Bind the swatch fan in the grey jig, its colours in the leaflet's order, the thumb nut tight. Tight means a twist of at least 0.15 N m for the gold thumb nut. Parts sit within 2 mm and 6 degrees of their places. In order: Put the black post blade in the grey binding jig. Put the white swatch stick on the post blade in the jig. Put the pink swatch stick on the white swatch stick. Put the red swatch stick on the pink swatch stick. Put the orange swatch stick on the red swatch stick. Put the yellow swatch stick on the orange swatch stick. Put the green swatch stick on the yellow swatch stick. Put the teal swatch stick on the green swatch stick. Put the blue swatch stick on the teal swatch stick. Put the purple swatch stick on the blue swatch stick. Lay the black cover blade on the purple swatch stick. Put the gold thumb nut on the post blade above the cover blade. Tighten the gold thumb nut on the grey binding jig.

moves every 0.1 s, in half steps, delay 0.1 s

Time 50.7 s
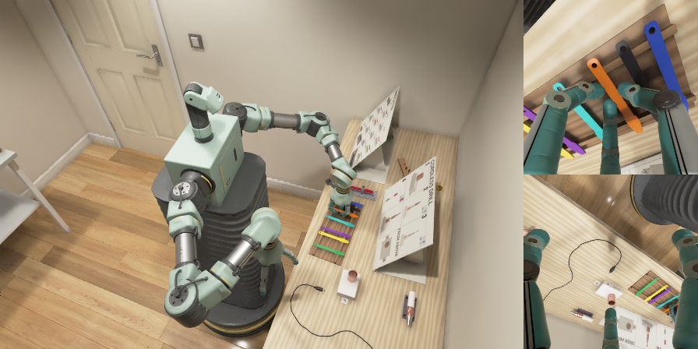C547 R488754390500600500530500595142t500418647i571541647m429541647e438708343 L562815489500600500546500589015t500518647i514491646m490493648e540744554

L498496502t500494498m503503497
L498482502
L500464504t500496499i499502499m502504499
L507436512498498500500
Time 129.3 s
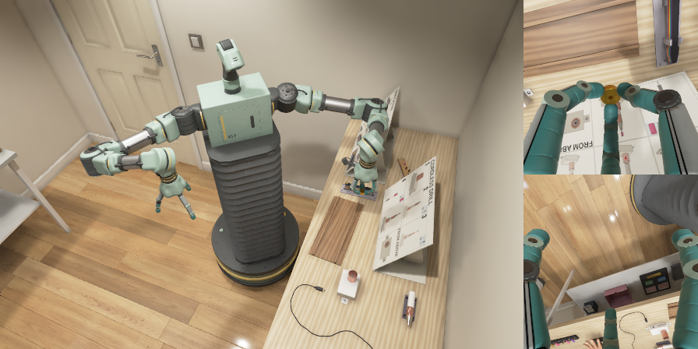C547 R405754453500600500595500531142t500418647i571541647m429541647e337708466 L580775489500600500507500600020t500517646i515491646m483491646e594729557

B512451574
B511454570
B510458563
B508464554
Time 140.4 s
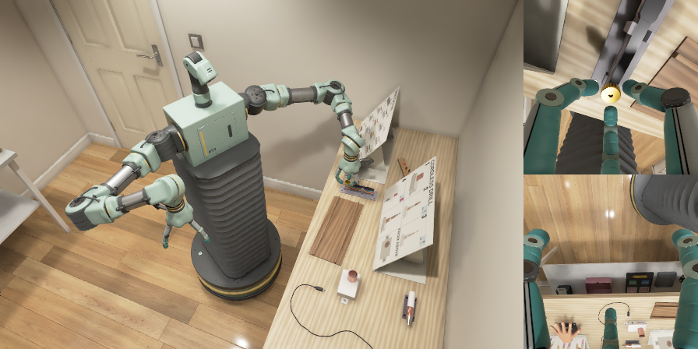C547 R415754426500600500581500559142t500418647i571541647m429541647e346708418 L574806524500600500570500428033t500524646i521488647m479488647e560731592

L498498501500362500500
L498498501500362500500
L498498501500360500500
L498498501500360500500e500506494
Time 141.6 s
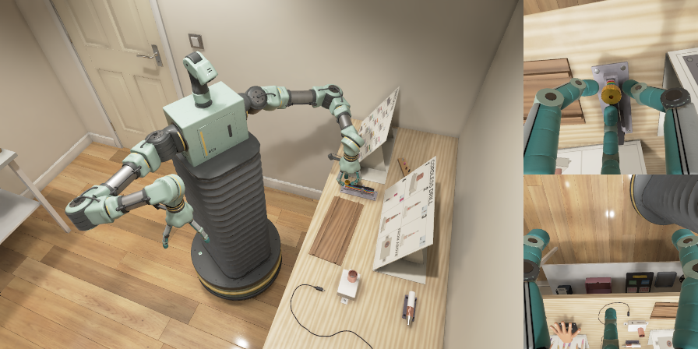C547 R415754426500600500581500559142t500418647i571541647m429541647e346708418 L575806524500600500479500598033t500524646i521488647m479488647e559738592

L498496501500454500500
L498496501
hold
hold
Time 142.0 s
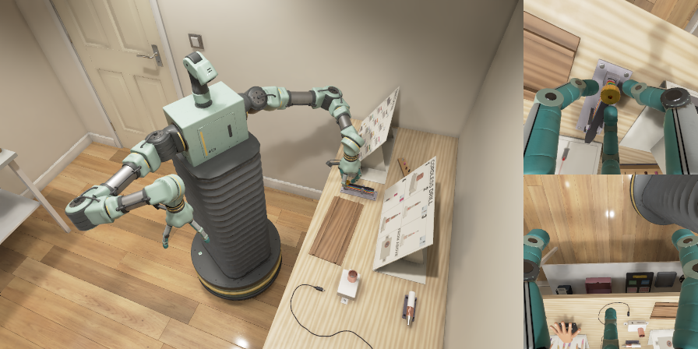C547 R415754426500600500581500559142t500418647i571541647m429541647e346708418 L574806524500600500451500587033t500524646i521488647m479488647e559739592

L500500500500502500500t500496500i496503500m504502500
L500502500500506500500t500495500m505503500
L500500500500516500500t500495500i495503500
L498498501500530500500t500495500i495503500m505503500
L498498501500566500500t500495500i495503500m505503500
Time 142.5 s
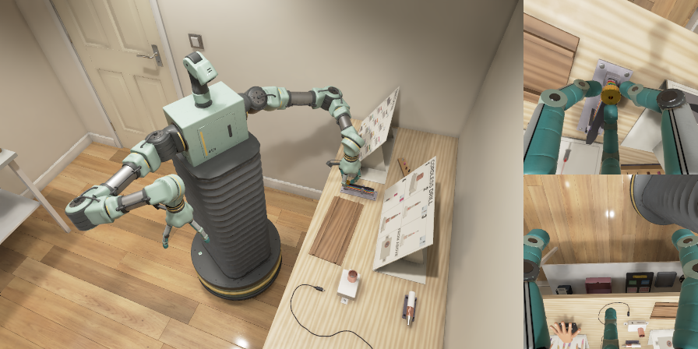C547 R415754426500600500581500559142t500418647i571541647m429541647e346708418 L575806524500600500454500589024t500520646i517490647m483490647e559739592

L498498501500602500500t500499500i498501499m503501499
L498498501500628500500t500496497i494504496m507503496
L498498501500636500500t500494496i491506494m510505494
L498498501500638500500i492505495
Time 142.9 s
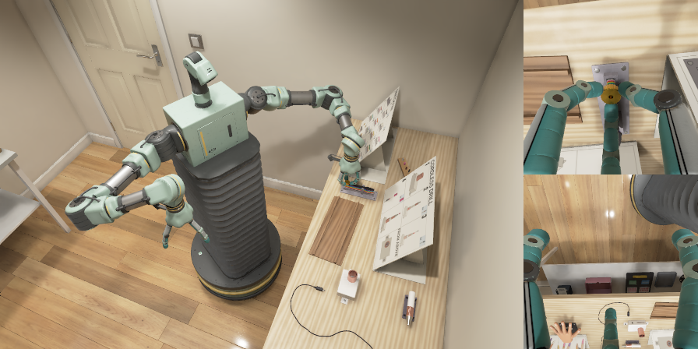C547 R415754427500600500581500559142t500418647i571541647m429541647e346708418 L575806524500600500506500600021t500519647i516491647m483491647e559737592

L498498501500638500500m509504496
L497496500500638500500i493504497
L498496501500638500500
L498498501500640500500m508504496
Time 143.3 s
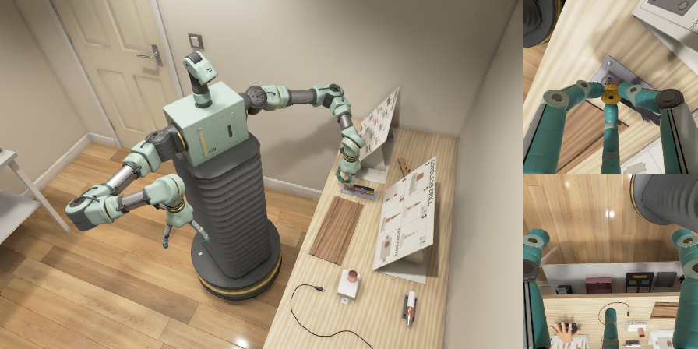C547 R415754426500600500581500559142t500418647i571541647m429541647e346708418 L575806524500600500579500561020t500518646i515491646m484491646e560735592

L498498501498640501500
L498498501500638500500
L498496501500638500500
L498496501499638498500
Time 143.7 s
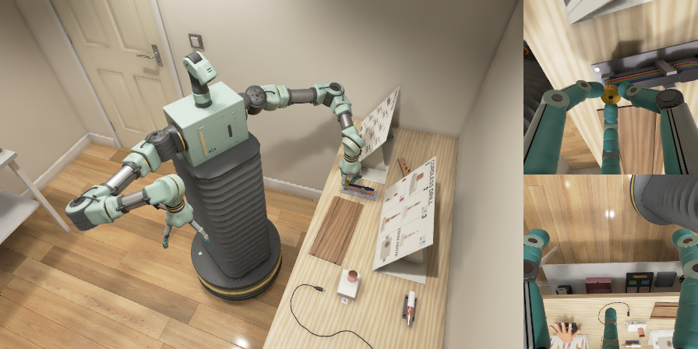C547 R415754426500600500581500559142t500418647i571541647m429541647e346708418 L575806524500600500598500480020t500518646i516491646m484491646e560733591

L498496501500638500500
L498498501500638500500
L497498500500638500500
L497498500500638500500
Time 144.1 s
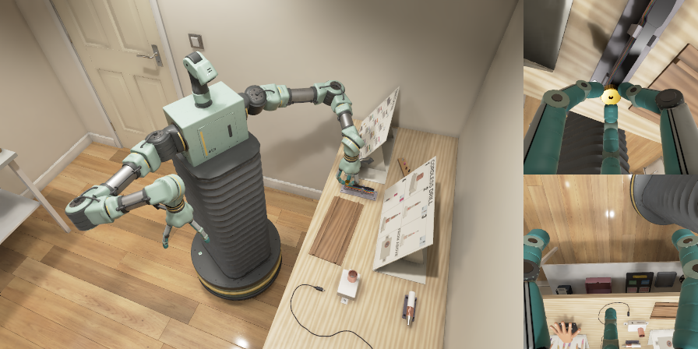C547 R415754426500600500581500559142t500418647i571541647m429541647e346708418 L575806524500600500549500413020t500518646i516491646m484491646e561731591

L498496501500638500500
L498496501500640500500
L498496501500640500500
L498498501500638500500
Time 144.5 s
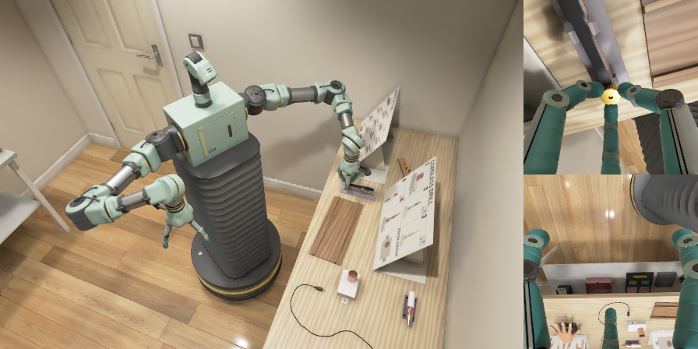C547 R415754426500600500581500559142t500418647i571541647m429541647e346708418 L575806524500600500467500406020t500518646i516491646m484491646e561729591

L498498501500638500500t500494498i492505496e505484490
L497498500500638500500
L497496500500638500500
L498498501500638500500
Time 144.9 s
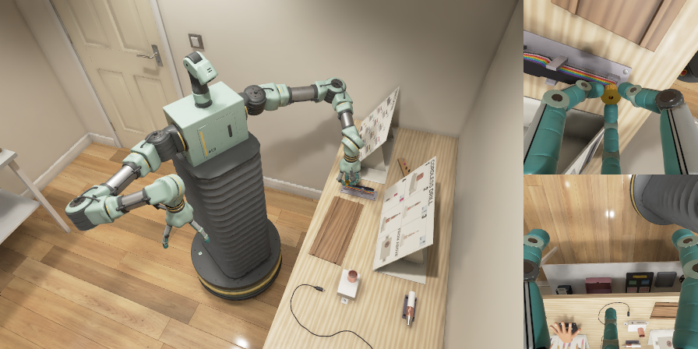C547 R415754426500600500581500559142t500418647i571541647m429541647e346708418 L575806524500600500404500474020t500518646i516491646m484491646e562726590

L498498501501638502500
L498498501500638500500
L497498500500632500500
L498496501500592500500
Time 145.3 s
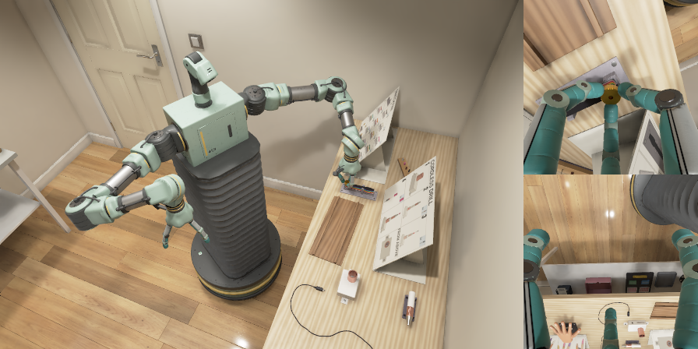C547 R415754426500600500581500559142t500418647i571541647m429541647e346708418 L575806524500600500417500555020t500518646i516491646m484491646e562725590

hold
L498496501500514500500
hold
hold
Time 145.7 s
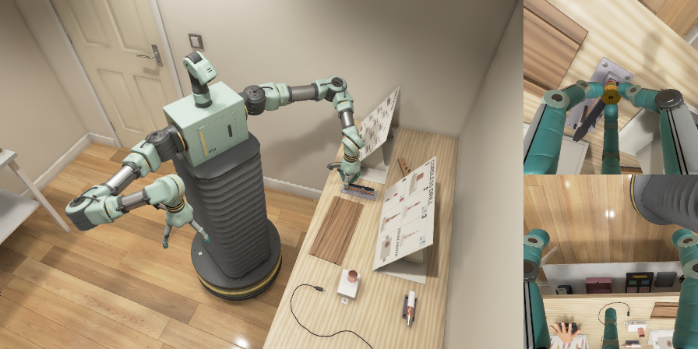C547 R415754426500600500581500559142t500418647i571541647m429541647e346708418 L575806524500600500437500577020t500518646i516491646m484491646e562725590

Lt500496498i495504497m506503497
Lt500498499i498501499m502501499
Lt500501500i501500500m499500500
Lt500502500i502499500m498499500
Lt500503500i503498500m497498500
Lt500504500i503498500m497498500
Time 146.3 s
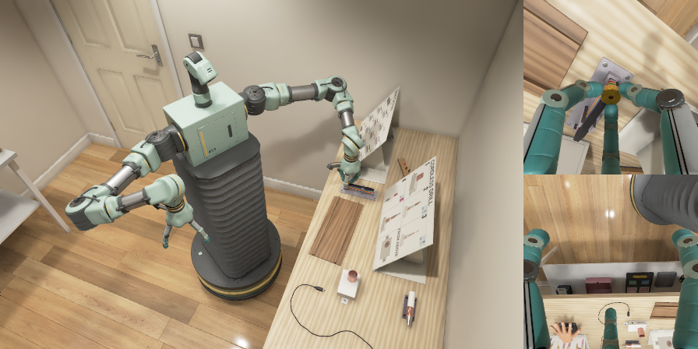C547 R415754426500600500581500559142t500418647i571541647m429541647e346708418 L575806524500600500437500578023t500520646i517490646m483491647e562725590

Lt500503500
Lt500502500i502499500m498499500
L498498501500498500500t500501500i502499500m499499500
L497494500500486500500m499499500
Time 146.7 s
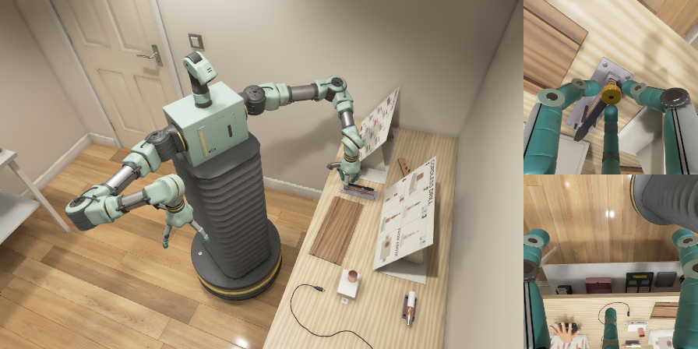C547 R415754426500600500581500559142t500418647i571541647m429541647e346708418 L575806524500600500437500578031t500524646i520489646m480489647e562725590

L497490500500468500500
L497490500500430500500
L498494501500394500500
L497498503500372500500
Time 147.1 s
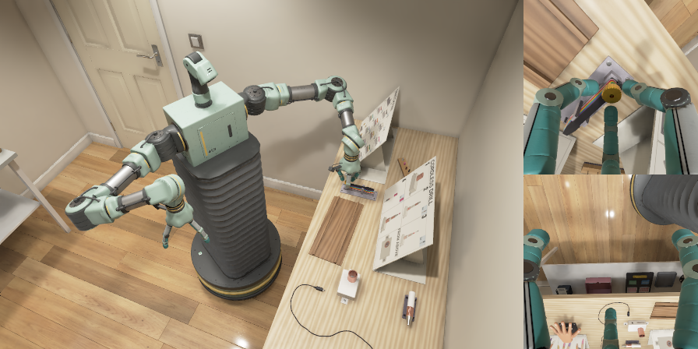C547 R415754426500600500581500559142t500418647i571541647m429541647e346708418 L575805524500600500418500557032t500524646i521488646m479488647e562725590

L498498501500364500500
L498498501500362500500
L498498501500360500500
L498498501500360500500
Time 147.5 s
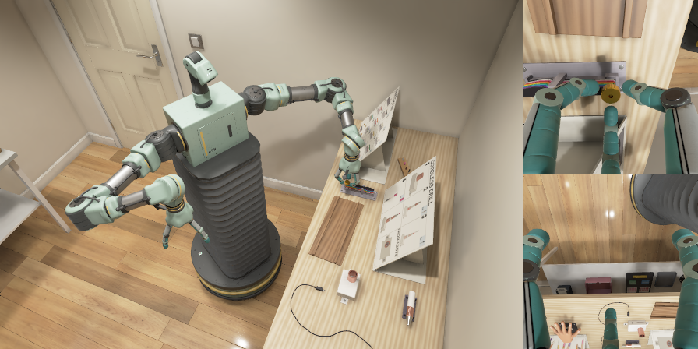C547 R415754426500600500581500559142t500418647i571541647m429541647e346708418 L575805524500600500403500478033t500524646i521488646m479488647e562727590

L498496501500360500500
L498496501499360498500
L498498501500360500500
L497498503500362500500
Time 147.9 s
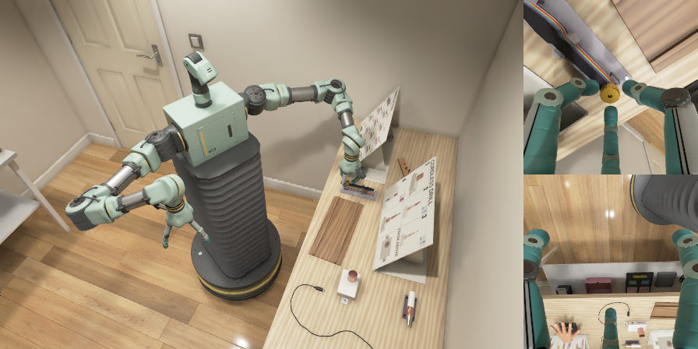C547 R415754426500600500581500559142t500418647i571541647m429541647e346708418 L575805524500600500454500411033t500524646i521488646m479488647e561728591

L498498501500362500500e500504497
L498498501502362499500
L498496501500360500500
L497496500500360500500
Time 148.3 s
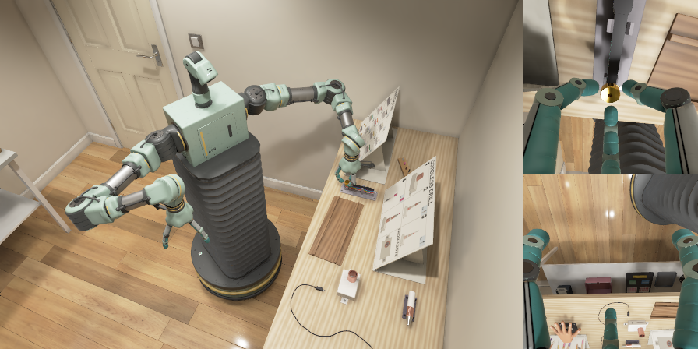C547 R415754426500600500581500559142t500418647i571541647m429541647e346708418 L575805524500600500537500407033t500524646i521488646m479488647e561729591

L498498501500360500500
L498498501500360500500
L498498501500360500500
L498496501500362500500
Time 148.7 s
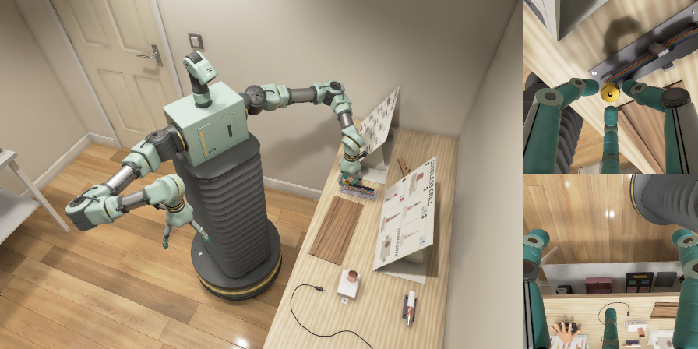C547 R415754426500600500581500559142t500418647i571541647m429541647e346708418 L575805524500600500595500468033t500524646i521488646m479488647e560731591

L497496500500362500500
L498496501500362500500
L498498501500360500500
L497498503500360500500
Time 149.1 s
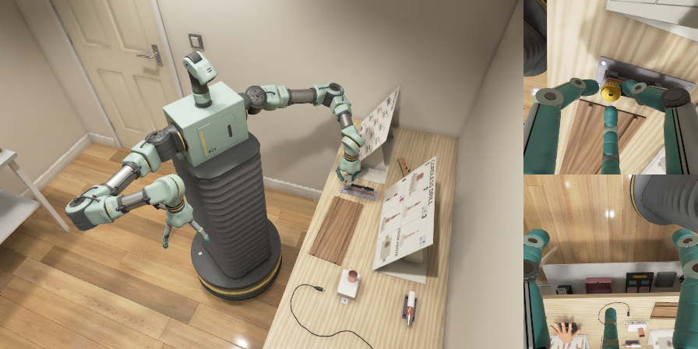C547 R415754426500600500581500559142t500418647i571541647m429541647e346708418 L575805524500600500586500551033t500524646i521488646m479488647e560734592

L497498500500360500500
L497498500500362500500
L498498501500362500500e499512496
L498498501500360500500
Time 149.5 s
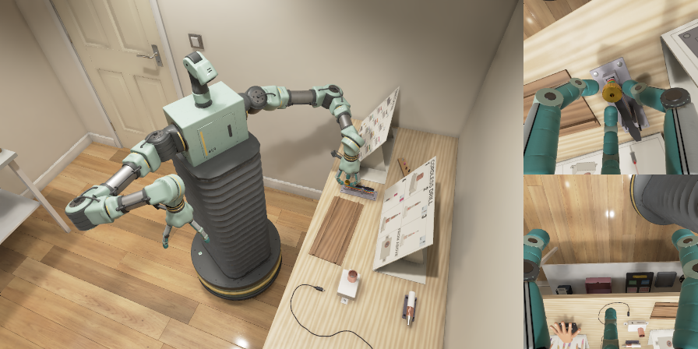C547 R415754426500600500581500559142t500418647i571541647m429541647e346708418 L575806524500600500507500600033t500524646i521488646m479488647e559737592

L498496501500368500500
L498496501500408500500
hold
L498498501
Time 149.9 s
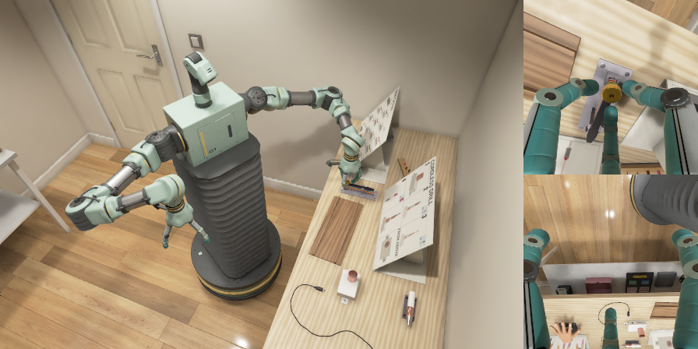C547 R415754426500600500581500559142t500418647i571541647m429541647e346708418 L575805524500600500448500586033t500524646i521488646m479488647e559739592

L498498501500498500500
hold
Lt500496500i497502500m504502500
L498500501500502500500i496502500
L498502501500506500500t500496500i496502500m505502500
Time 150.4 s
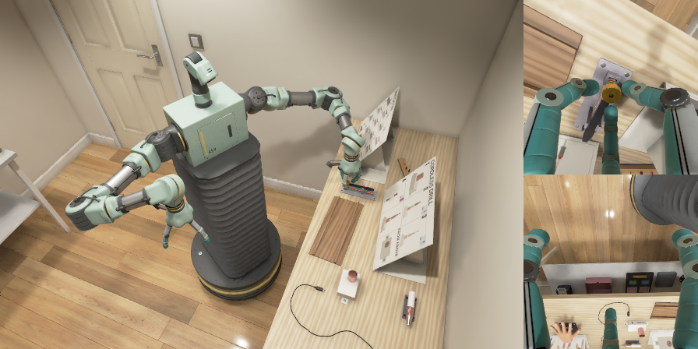C547 R415754426500600500581500559142t500418647i571541647m429541647e346708418 L575805524500600500447500585030t500522646i520489647m480489647e559739592

L498502501500516500500t500496500i496502500m505503500
L498500501500530500500t500496500i496502500m504503500
L498498501500566500500t500501500i496502500m500501500
L498498501500602500500t500498499i498502499m503502498
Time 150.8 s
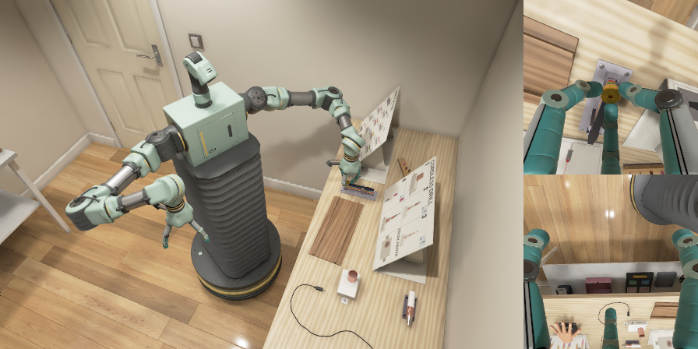C547 R415754426500600500581500559142t500418647i571541647m429541647e346708418 L575806524500600500459500591022t500519647i516490647m484491647e559739592

L498498501500628500500t500495498i494504497m508503496
L498498501500636500500t500492497i494505496m511504495
L498496501500638500500
L498496501500638500500m509504496
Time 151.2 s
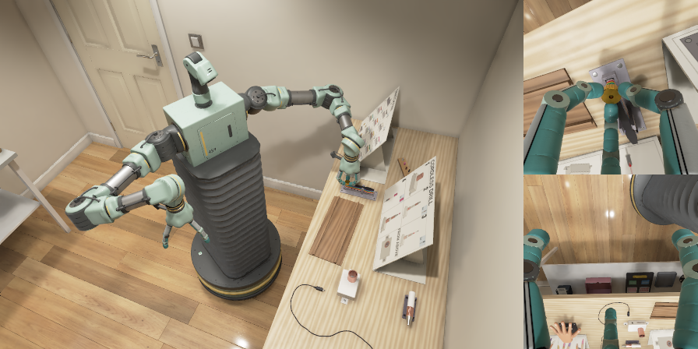C547 R415754426500600500581500559142t500418647i571541647m429541647e346708418 L575806524500600500533500594020t500519646i515491646m485491646e559737592

L498496501498638501500
L498498501500638500500
L498498501500638500500
L497498500500638500500
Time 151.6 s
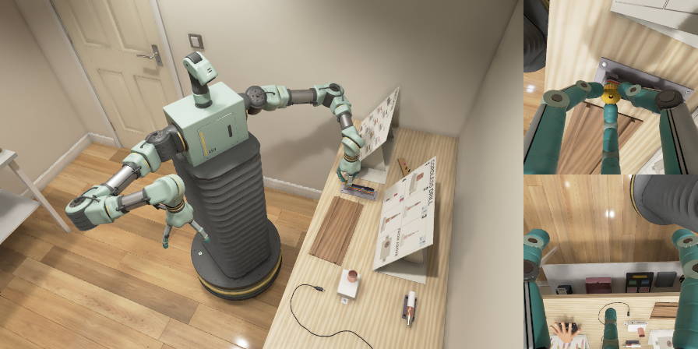C547 R415754427500600500581500559142t500418647i571541647m429541647e346708418 L575806524500600500593500537020t500518646i515491646m485491646e560734592

L498496501500640500500
L498496501500640500500
L498496501500638500500
L498498501500638500500
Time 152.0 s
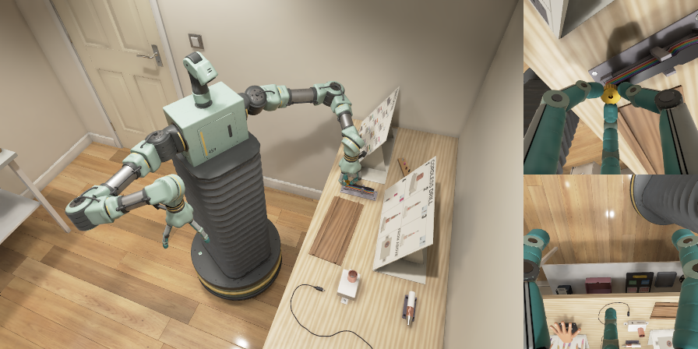C547 R415754426500600500581500559142t500418647i571541647m429541647e346708418 L575806524500600500589500454020t500518646i516491646m485491646e560732591

L498498501498638501500
L498498501498638501500
L498496501500638500500i494506496
L498498501500638500500
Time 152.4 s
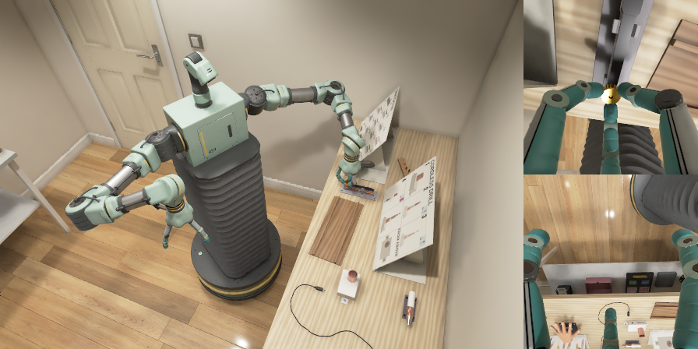C547 R415754426500600500581500559142t500418647i571541647m429541647e346708418 L575806524499600500523500403020t500518646i515491646m485491646e561731591

L498498501500640500500e505486490
L498498501500638500500
L498496501500638500500
L497496500500638500500
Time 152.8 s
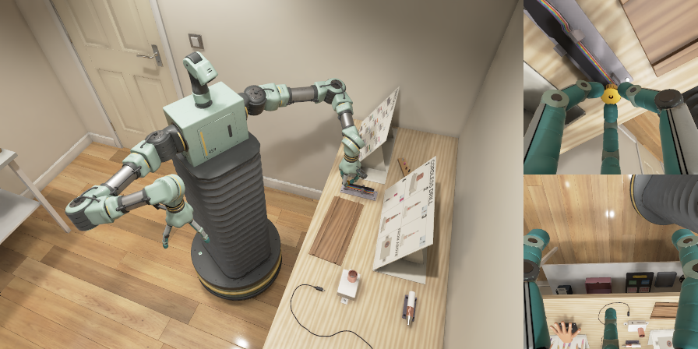C547 R415754426500600500581500559142t500418647i571541647m429541647e346708418 L575806524500600501434500425020t500518646i516491646m485491646e561728590

L498498501500638500500
L498498501498638501500
L498498501498638501500
L498496501500640500500
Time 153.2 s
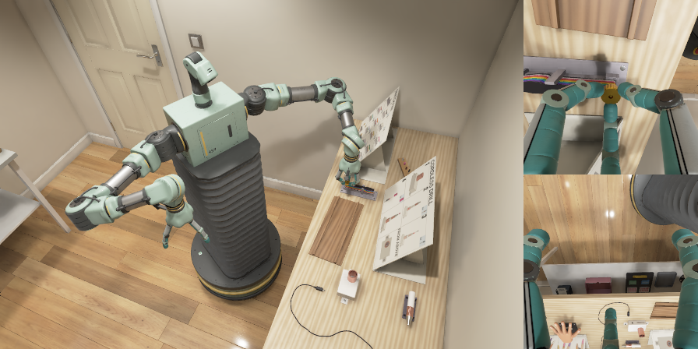C547 R415754426500600500581500559142t500418647i571541647m429541647e346708418 L575806524500600500400500501020t500518646i516491646m485491646e562726590

L497498500500640500500i493505497m507505497
L497496500500632500500
L497498500500590500500
L498496501500546500500
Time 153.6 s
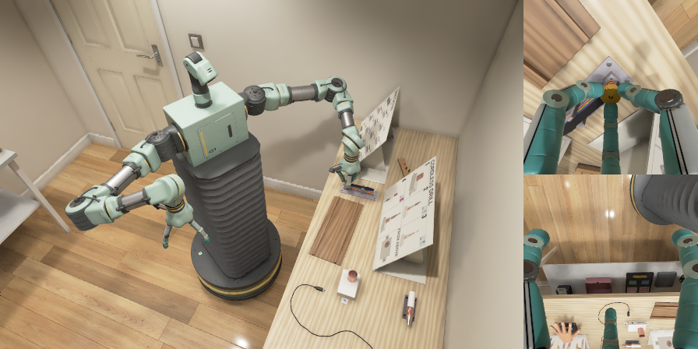C547 R415754426500600500581500559142t500418647i571541647m429541647e346708418 L575806524500600500426500567020t500518646i516491646m485491647e562726590

L498498501t500495498i495504498m506504497
Li496504498m505503497
hold
Lm505503498
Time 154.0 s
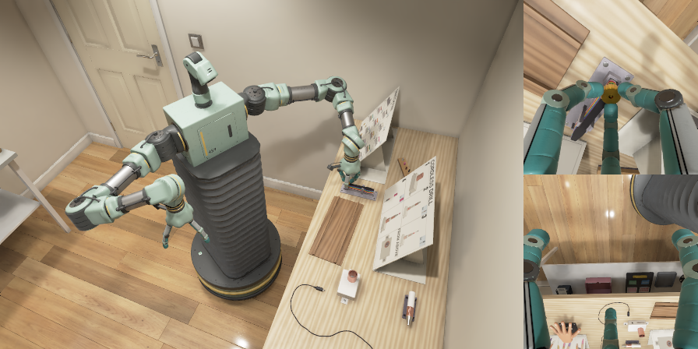C547 R415754426500600500581500559142t500418647i571541647m429541647e346708418 L575806524500600500434500575020t500519646i516491646m484491646e562725590

Lt500497498i497503498m504502498
Lt500499500i499501500m501501500
Lt500501500i501500500m499500500
Lt500502500i502499500m498499500
Lt500503500i503498500m497498500
Lt500504500i504498500m496498500
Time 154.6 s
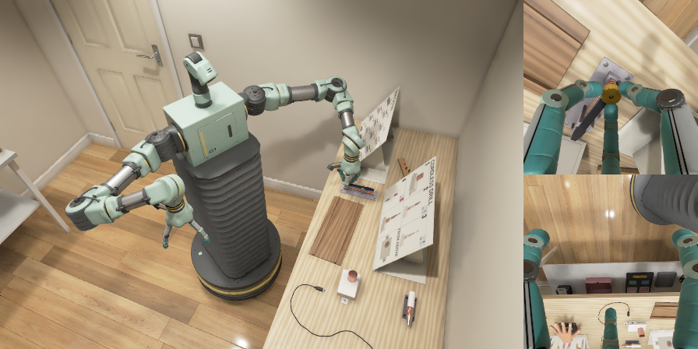C547 R415754426500600500581500559142t500418647i571541647m429541647e346708418 L575806524500600500434500575024t500520646i517490646m483491647e562725590

Lm497498500
hold
L498496501499498498500i501499500m499499500
L498492501499486498500i501499500m499499500
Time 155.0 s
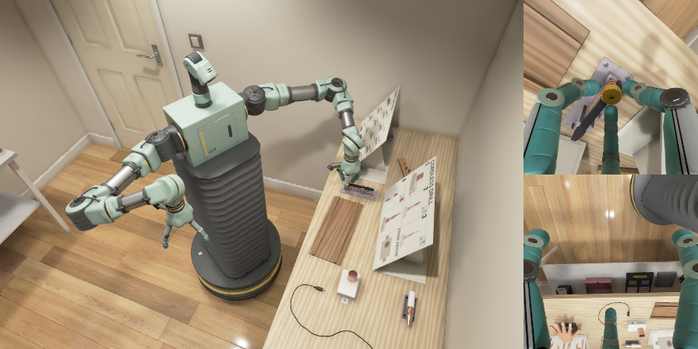C547 R415754426500600500581500559142t500418647i571541647m429541647e346708418 L575806524500600500434500575031t500524647i520488647m480489647e562725590

L498490501500468500500
L498492501500432500500
L498494501500396500500
L497496500500374500500
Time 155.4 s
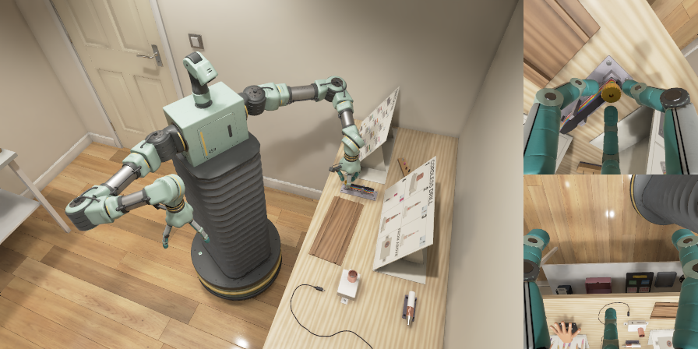C547 R415754426500600500581500559142t500418647i571541647m429541647e346708418 L575806524500600500416500554033t500524647i521488647m479488647e562725590

L498496501500366500500
L498498501500364500500e500504497
L498498501500364500500
L497496500500364500500
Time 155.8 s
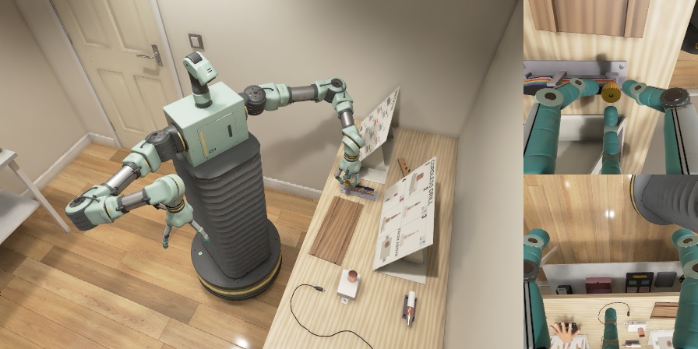C547 R415754426500600500581500559142t500418647i571541647m429541647e346708418 L575805524500600500403500475033t500524647i521488647m479488647e562727590

L497498500500364500500
L498498501499364498500
L498498501499364498500
L497496503500364500500
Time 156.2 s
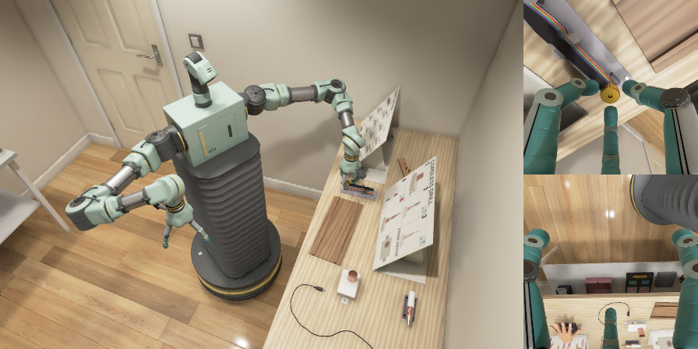C547 R415754426500600500581500559142t500418647i571541647m429541647e346708418 L575806524500600500463500407033t500524647i521488647m479488647e561728591

L497496503500364500500
L498496501500364500500
L498498501500364500500
L498498501500364500500
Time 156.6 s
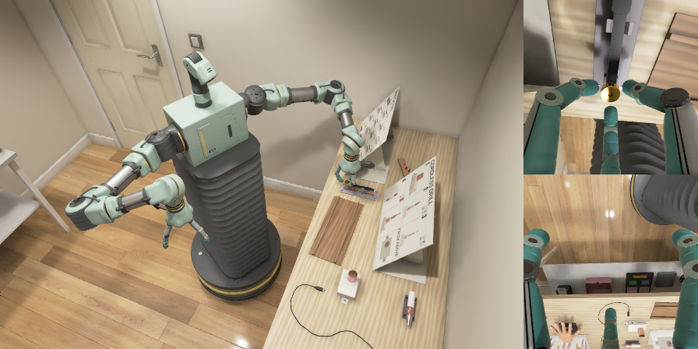C547 R415754426500600500581500559142t500418647i571541647m429541647e346708418 L575805524500600500535500406033t500524647i521488647m479488647e561730591

L498498501500364500500
L498498501500364500500
L498498501500366500500e500506494
L498496501500364500500
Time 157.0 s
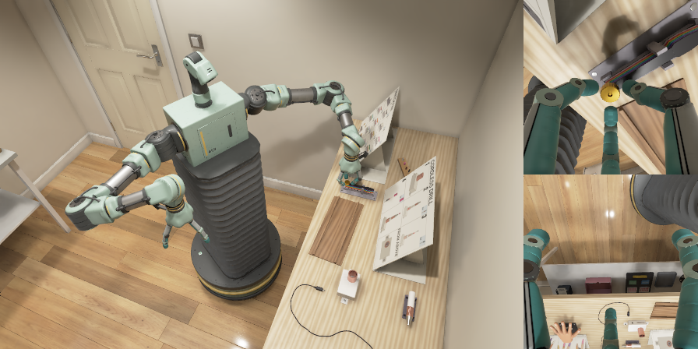C547 R415754426500600500581500559142t500418647i571541647m429541647e346708418 L575805524500600500596500474033t500524647i521488647m479488647e560732592

L498496501500364500500
L498498501500364500500
L497498500500364500500
L498498501500364500500
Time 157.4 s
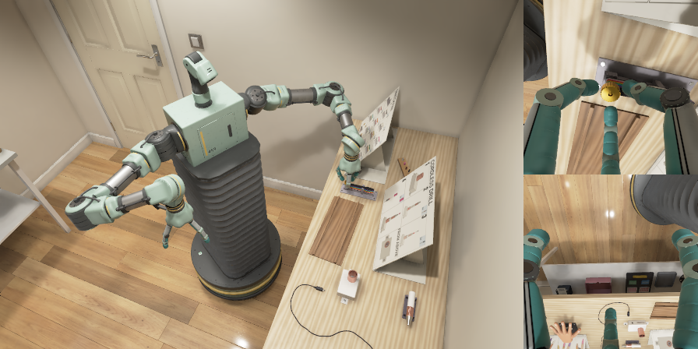C547 R415754426500600500581500559142t500418647i571541647m429541647e346708418 L575805524500600500584500554033t500524647i521488647m479488647e560734592

L498498501500364500500
L498496501500364500500
L497496500500364500500
L497498500500364500500
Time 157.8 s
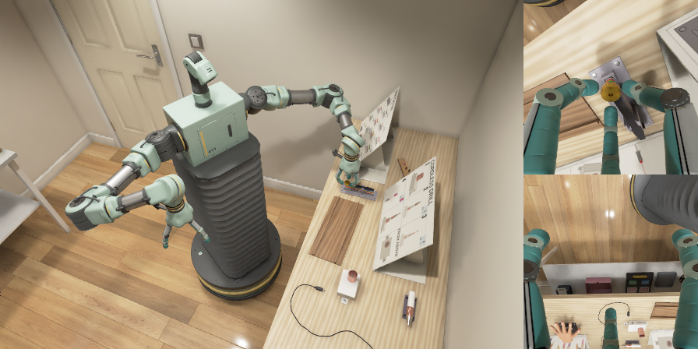C547 R415754426500600500581500559142t500418647i571541647m429541647e346708418 L575805524500600500525500597033t500524647i521488647m479488647e559736592

L498498501500372500500
L498498501500412500500
L498496501500456500500
hold
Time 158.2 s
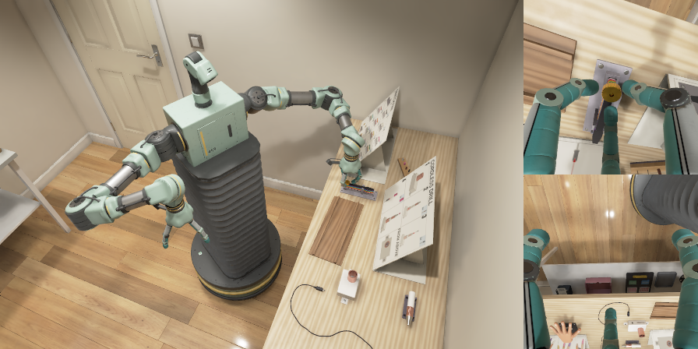C547 R415754426500600500581500559142t500418647i571541647m429541647e346708418 L575805524500600500459500591033t500524647i521488647m479488647e559738592

hold
L498498501
Lt500496500i496502500m504502500
L498500501500502500500t500495500i496503500
L500502503500506500500t500495500i496503500m505503500
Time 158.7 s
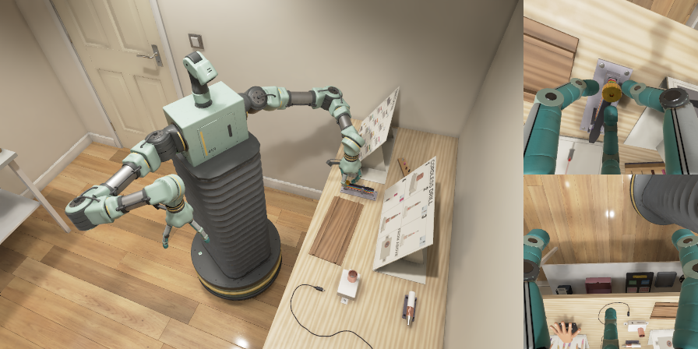C547 R415754426500600500581500559142t500418647i571541647m429541647e346708418 L575805524500600500456500590029t500522647i520488647m480489647e559739592

L498502501500514500500t500495500i495503500m505503500
L498500501500530500500t500495500i495502500m505503500
L498498501499566498500t500501500i498501500m501500500
L498498501499604498500t500497498i496503497m505502497
